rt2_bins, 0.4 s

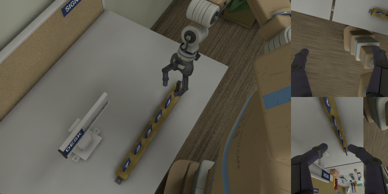R 314 -247 232, 16 36 -92, -82 57 8, 41, tips 0 -33 146, 0 25 147. L 342 325 467, 0 0 -100, 0 -100 0, 126, tips 0 75 146, 0 -74 147. Base. Camera 249 274 1127, 14 -45 -88, -96 -28 -1

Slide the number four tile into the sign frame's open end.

0 133 94 67 140 108 175 223 128 132 127 128 124 127 128 128 128 128 128 128 0 128 128 128 128 128 128 128 128 128
